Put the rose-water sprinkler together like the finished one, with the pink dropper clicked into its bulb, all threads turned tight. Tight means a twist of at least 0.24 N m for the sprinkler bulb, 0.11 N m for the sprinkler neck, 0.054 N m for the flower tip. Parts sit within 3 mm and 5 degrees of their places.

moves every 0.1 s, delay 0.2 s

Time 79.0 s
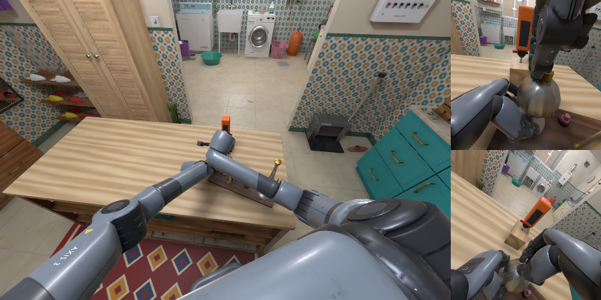C549 R496649375499600501533500594006t521535623i524556624m506559625r487541561e558615294 L496677373569572500506494400024t522482624i526429624m506455565r487458558e439595278

R504507502499502499500m500498499 L497515499m500500501r500500501
Rt496504499r500500499
Rt496503499 Lt496492499i500503500r500500499
Rt497502500m500498500r500499500 Lt496493499i500502500
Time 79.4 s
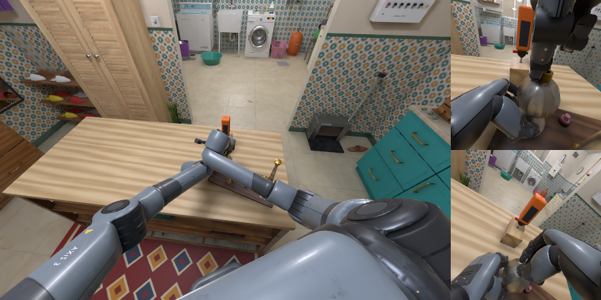C549 R496649375499600501540499592006t521535623i524555624m506559625r487541562e555615294 L496677373569572500506494400024t522482624i526429625m506456567r487458559e439595278

R503507500499498499500t499501500m500499500r500500501 Lt496494499m500500501r500500501
R503506499499494499500t500499500i500501500m500501500 Li500501500
R504506499499487500500i500502500m500501500 Li500502500m500500502r500500502
R503506501499480500500t499498500i500503500m500502500 Lt496492499i500504500m500500501
R502506502499477500500t498498500i500503500m500503500 L497515498t496490498i500505499m500500499r500500499
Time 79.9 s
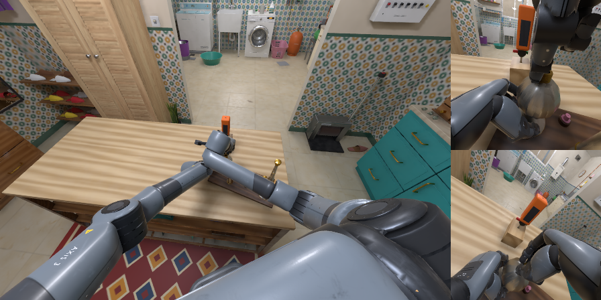C549 R496649374500600501531499595009t522533624i524556624m506560625r487541563e558615293 L496677373569572500506493400025t522483624i526428625m506456568r487458560e439595278

R502506502499476500500t497494500i501508501m500507500e526492501
R502505502500476500500t494487500i501513501m500514500r500499502e526490502 L497515499
R502504503500477501500t493481499i502517501m500518500r500499503 Lt495491499
R500504503499478501500t495478498i502519500m500517499 Lr500500501
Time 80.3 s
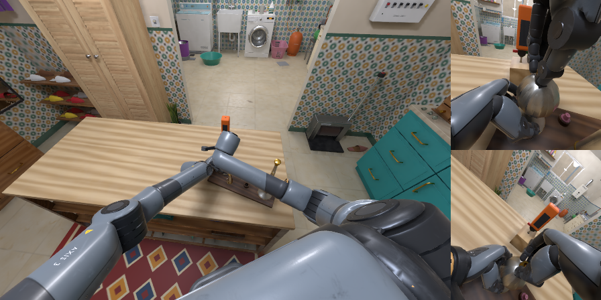C549 R497650374501600501497499600023t520526624i525564624m506567625r487541563e568612293 L496677373569572500506493400025t522482624i526427624m506456567r487458560e439595278

R499504503499481500500t498482499i502519500m500516500r500500502 Lm500500501
R499505503500489500500t500484500i502519500m500515500
R499506503500496501500t501491501m500511500r500500501 Lm500500502r500500501
R500507503
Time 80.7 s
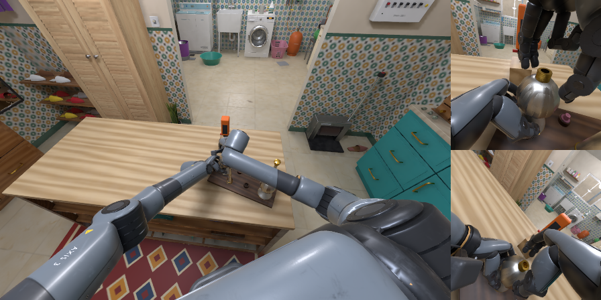C549 R497651374501600501472500596069t516503623i527588625m506589625r487540566e574609294 L496677373569572499506493400025t522482624i526427624m506456568r487458560e439595278

R501508503
R500508503
R500509503
R500509503
